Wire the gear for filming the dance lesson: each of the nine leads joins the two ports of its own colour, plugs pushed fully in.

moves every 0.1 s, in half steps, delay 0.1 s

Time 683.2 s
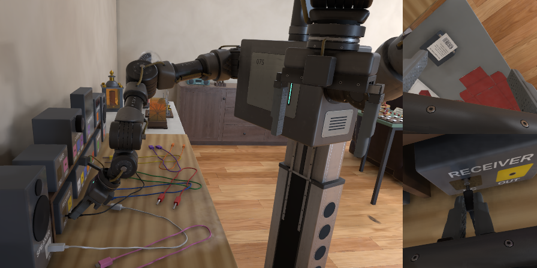C517 R416624437435575489483500599012e453532492 L544532352500600500577500436110e604461348

hold
R497500501
R507500503
R518500503
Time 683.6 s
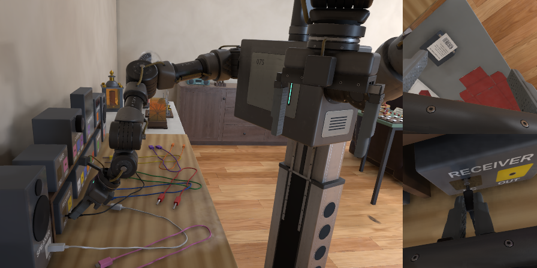C517 R416624437434575489483500599012e453532492 L544532352500600500577500436110e604461348

R526500504
R520498503
R510498502
hold
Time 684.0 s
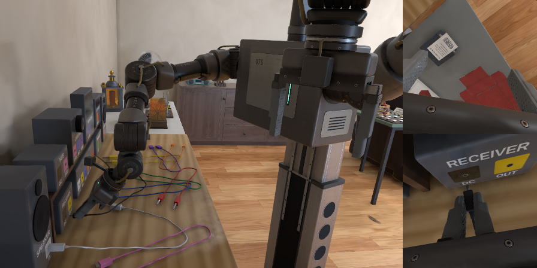C517 R419624438433574489483500599012e453532492 L543532352500600500577500436110e604461348

hold
hold
R497496501500502504500
R494494500500502506500
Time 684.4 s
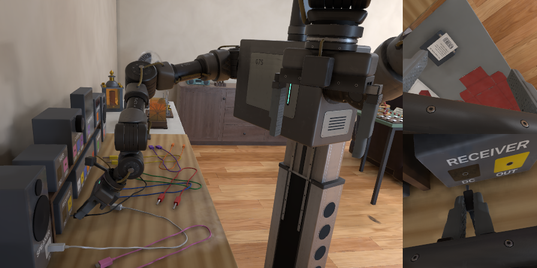C517 R419624437434574489483500599012e454532492 L543533352500600500577500436110e604461348

R487496499500500506500
R484498498
R483500500
R484498498
